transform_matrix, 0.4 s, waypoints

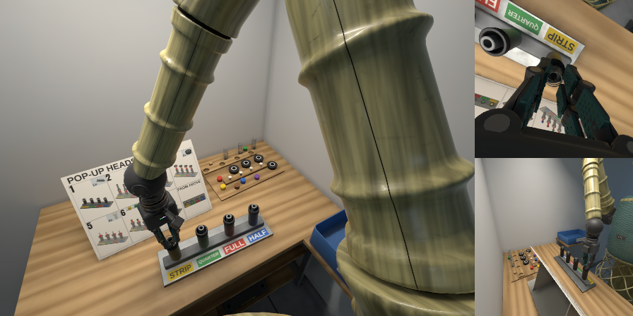R 507 27 163, -1 0 -100, -27 96 0, 20. Base. Camera 130 -33 712, 72 -30 -63, -38 -93 0
matrix: -0.964 -0.266 -0.006 0.507 -0.266 0.964 -0.001 0.027 0.006 0.001 -1.000 0.163; gripper: 0.020
base: 0.000 0.000 0.000

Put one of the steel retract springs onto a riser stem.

matrix: -0.967 -0.255 -0.001 0.507 -0.255 0.967 0.004 0.027 0.000 0.004 -1.000 0.146; gripper: 0.010
